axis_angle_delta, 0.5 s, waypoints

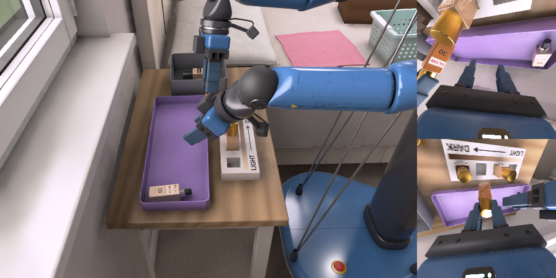R 485 -16 151, 11 34 -93, -24 92 31, 25. L 518 91 104, 54 -37 -76, 44 89 -13, 46. Base. Camera 485 694 626, 1 -74 -67, -100 1 -2

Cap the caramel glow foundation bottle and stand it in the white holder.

right position: -4.8 2.6 -1.7; rotation: -0.72 -0.25 -0.65 19.9; gripper: 0.0
left position: 4.5 7.6 -2.2; rotation: 0.29 0.68 0.67 20.3
base: 0.0 0.0 0.0
